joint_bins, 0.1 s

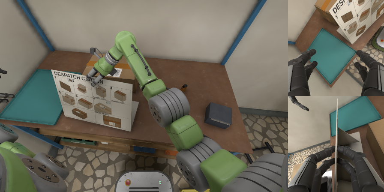R joints -29 33 59 12 80 -109 90, 530 253 262, -18 70 -69, 89 -18 -42, 0, tips 19 -5 146, 18 8 146, -18 7 146, -18 -6 146. L joints 60 28 68 25 97 -151 45, 462 595 309, 46 -22 -86, -82 -48 -31, 105, tips 18 60 147, 18 -60 147, -18 -60 147, -18 61 147. Torso joints 670. Base. Head 0 55. Camera 106 4 746, 57 0 -82, 0 -100 0

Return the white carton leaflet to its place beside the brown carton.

130 127 126 129 125 133 127 1 128 128 128 128 128 128 128 128 128 128 128 128 128 128 128 128 128 128 128 213 128 128 128 128 128 128 128 128 128 128 128 128 128 128 128 128 128 128
